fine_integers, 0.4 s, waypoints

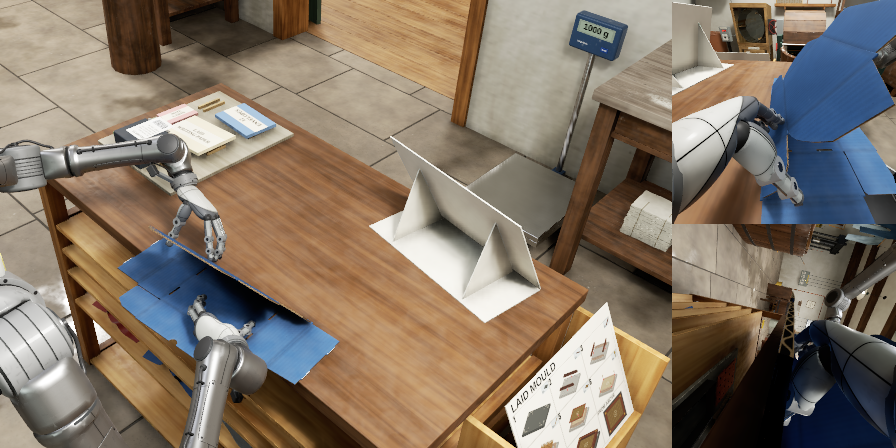R 542 -63 14, 80 46 -39, -44 89 15, 101, tips 9 -6 133, 24 108 136, 6 113 136, -11 113 132. L 601 137 58, -52 -22 -82, -36 93 -2, 104, tips 9 10 133, 25 -113 135, 7 -113 136, -12 -113 131. Base. Camera -127 -976 1189, 58 52 -63, 69 -72 5
54181,-6296,1400,-3604,19657,4473,10070,935,-647,13284,2414,10794,13617,644,11292,13550,-1135,11299,13156,60051,13676,5848,4593,-25019,1742,10370,874,1015,13300,2465,-11277,13471,671,-11280,13563,-1159,-11286,13105,0,0,0

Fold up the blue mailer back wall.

54042,-6260,485,-3341,19973,4887,9995,977,-543,13314,2438,11228,13458,641,11305,13549,-1133,11270,13150,60370,13442,3040,1523,-28457,285,10370,909,1028,13305,2365,-10977,13571,669,-11300,13561,-1160,-11284,13104,11,8,2
